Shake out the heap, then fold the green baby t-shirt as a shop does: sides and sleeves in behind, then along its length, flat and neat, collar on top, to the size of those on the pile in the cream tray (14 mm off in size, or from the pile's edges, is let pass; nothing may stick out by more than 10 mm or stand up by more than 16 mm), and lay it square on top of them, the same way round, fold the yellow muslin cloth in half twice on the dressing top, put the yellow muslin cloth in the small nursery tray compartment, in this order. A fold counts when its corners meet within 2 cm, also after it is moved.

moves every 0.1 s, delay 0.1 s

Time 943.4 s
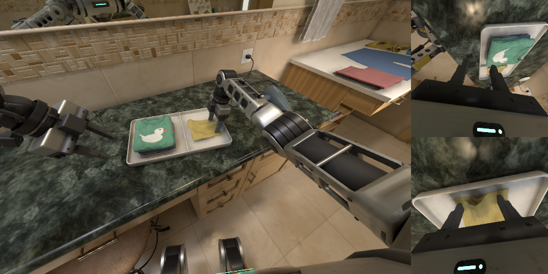C548 R510612367482598494531500405076e548559304 L436575308538589525493475597049e375550238 E494548

hold
R501503499500500500493
hold
hold
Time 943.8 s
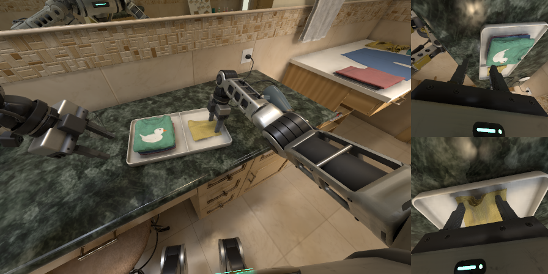C548 R510612367482598495531500405069e548560303 L436575308538589525493475597049e375550238 E494548

R501503499
R501503499499501500495
hold
R500503499500500500500
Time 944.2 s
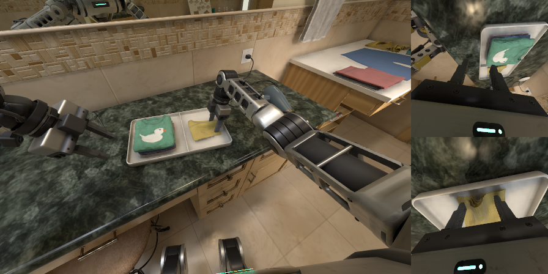C548 R510612367482598494530500405064e548560303 L436575308538589525493475597049e375550238 E494548

hold
R501503499500500500494
hold
hold
